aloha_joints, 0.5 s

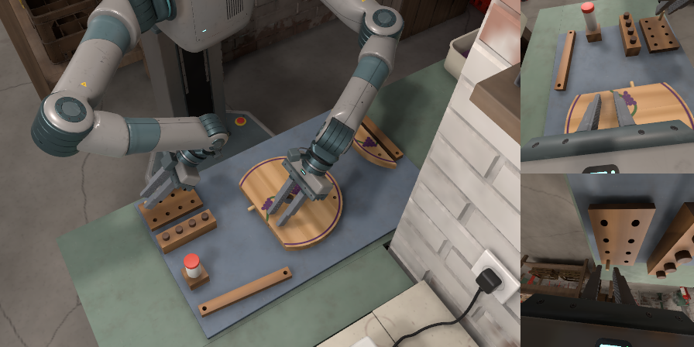R joints 105 51 -133 132 -97 105 9, 369 -449 842, -23 -66 -71, 94 -33 0, 26. L joints 83 2 -96 72 -74 51 -37, 617 -228 830, -8 -58 -81, -99 14 0, 30. Torso joints 632. Base. Camera 1108 -698 1966, -44 37 -81, 65 76 -1
[1.447, 0.036, -1.675, 1.249, -1.295, 0.896, -0.639, 0.23, 1.829, 0.893, -2.326, 2.299, -1.701, 1.826, 0.160, 0.21, 0.632, 0.000, 0.000, 0.000]

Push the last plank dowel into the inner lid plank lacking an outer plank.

[1.419, 0.013, -1.694, 1.216, -1.301, 0.898, -0.648, 0.23, 1.801, 0.888, -2.331, 2.281, -1.723, 1.812, 0.159, 0.00, 0.630, 0.000, 0.000, 0.001]
